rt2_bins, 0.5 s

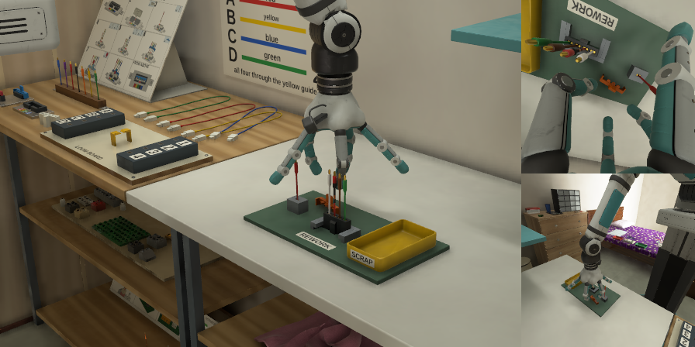R 613 -86 79, 0 0 -100, 32 95 0, 63, tips 0 -39 146, 109 -36 132, 24 33 147, -23 31 147, -113 -37 129. Camera -44 -1204 591, 39 85 -37, 90 -43 -4

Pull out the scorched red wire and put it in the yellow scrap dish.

0 126 125 159 128 128 70 200 128 136 128 128 128 128 122 121 127 133 122 127 128 128 128
